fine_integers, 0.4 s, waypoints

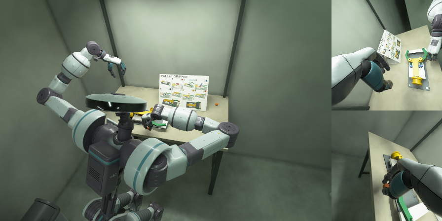R 443 175 62, 0 1 -100, 19 98 1, 11, tips 21 42 153, 34 73 154, 8 74 154. L 531 499 383, 0 0 -100, -81 59 0, 36, tips 22 -29 153, 34 -86 155, 9 -87 155. Base. Camera -208 -526 1075, 58 46 -67, 58 -81 -6
44317,17537,6175,2995,31273,80,1056,2133,4233,15293,3382,7299,15440,832,7358,15389,53146,49927,38312,-14225,27975,-1,3630,2180,-2947,15318,3395,-8578,15507,908,-8654,15455,0,0,0

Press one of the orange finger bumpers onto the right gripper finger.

50337,12433,11368,6225,30850,1,45,2343,6368,14562,3161,6140,15039,804,6471,14977,53145,49903,38252,-14227,27978,12,3628,2214,-2894,15328,3398,-8573,15509,932,-8676,15408,-10,-2,-3
